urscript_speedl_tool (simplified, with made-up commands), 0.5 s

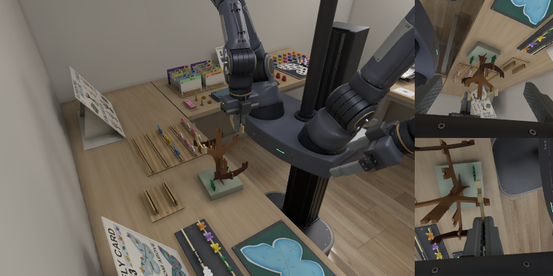R 84 489 739, 0 100 0, 92 0 38, 3. L 310 417 485, -52 73 44, -64 0 -77, 110. Base. Camera 731, -2 58 81, 100 4 0

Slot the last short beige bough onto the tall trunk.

right: speedl(in_tool([0.002, 0.001, 0.017, 0.00, 0.00, 0.00]), a=5)
right: rq_move(255)
left: speedl(in_tool([0.000, 0.000, 0.000, 0.00, 0.00, 0.00]), a=5)
left: rq_move(0)
set_base([0.000, 0.000, 0.000])
